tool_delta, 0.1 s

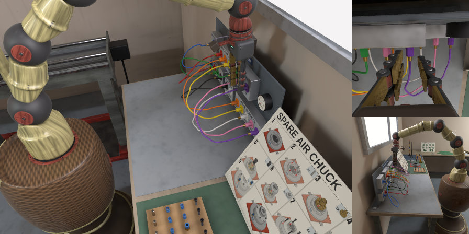R 171 514 733, 6 99 8, 22 7 -97, 27. Base. Camera 1506, -6 66 75, 100 9 0

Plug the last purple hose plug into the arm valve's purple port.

R478498468
